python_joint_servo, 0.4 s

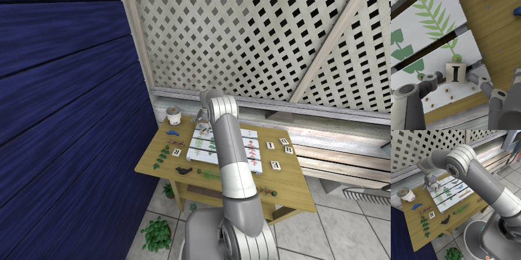R joints -6 54 -6 66 -14 71 -63, 757 37 83, 0 0 -100, 74 68 0, 61, tips 0 -43 176, 30 125 157, 0 41 178, -30 125 157. Torso joints 902. Base. Camera 21 152 811, 70 -4 -71, -6 -100 0
arm.servo_j([-0.110, 0.946, -0.107, 1.146, -0.239, 1.240, -1.091])
arm.gripper.move(0.061)
arm.move_thumb(0.000, -0.043, 0.176)
arm.move_index(0.030, 0.125, 0.157)
arm.move_middle(0.000, 0.041, 0.178)
arm.move_ring(-0.030, 0.125, 0.157)
torso.move(0.902)
base.move(0.000, 0.000, 0.000)

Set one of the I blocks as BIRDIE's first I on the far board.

arm.servo_j([-0.107, 0.969, -0.105, 1.150, -0.228, 1.208, -1.073])
arm.gripper.move(0.051)
arm.move_thumb(0.000, -0.038, 0.176)
arm.move_index(0.030, 0.126, 0.157)
arm.move_middle(0.000, 0.036, 0.178)
arm.move_ring(-0.030, 0.126, 0.157)
